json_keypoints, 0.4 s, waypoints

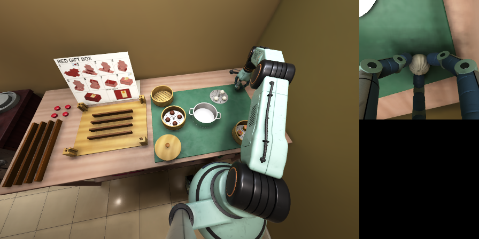R 603 -333 41, 0 0 -100, 60 -80 0, 26, tips 0 -20 147, 18 11 147, -19 11 146. Base. Camera 33 199 705, 48 -8 -87, -16 -99 0
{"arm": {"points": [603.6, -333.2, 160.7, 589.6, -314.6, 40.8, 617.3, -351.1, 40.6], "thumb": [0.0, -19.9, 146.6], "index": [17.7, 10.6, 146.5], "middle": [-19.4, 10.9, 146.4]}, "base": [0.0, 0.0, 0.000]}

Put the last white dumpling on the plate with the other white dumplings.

{"arm": {"points": [598.1, -269.5, 208.2, 589.0, -257.7, 88.2, 608.4, -281.8, 88.3], "thumb": [0.0, -13.6, 144.3], "index": [10.1, 5.1, 142.5], "middle": [-10.2, 6.0, 142.7]}, "base": [-0.1, 0.0, 0.000]}
